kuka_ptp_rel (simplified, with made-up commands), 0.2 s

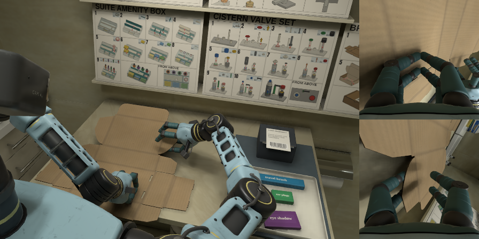R joints 66 27 -62 55 -66 58 90, 653 -62 63, 23 81 -53, -26 58 77, 42, tips 19 -29 131, 19 29 131, -19 29 131, -19 -30 131. L joints 109 6 -125 119 -132 74 127, 455 -2 16, 71 0 -71, 71 0 71, 0, tips 19 8 131, 19 -4 129, -19 -3 129, -19 9 131. Torso joints 653. Base. Camera -146 -289 690, 82 18 -55, 24 -97 2

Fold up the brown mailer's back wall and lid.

R: PTP_REL {A1 -2.57, A2 0.75, A3 2.88, A4 1.41, A5 2.63, A6 1.86, A7 -10.01}
R: GRIP(40.3)
L: SET_middle({middle_x 0.0, middle_y -1.0, middle_z 0.9})
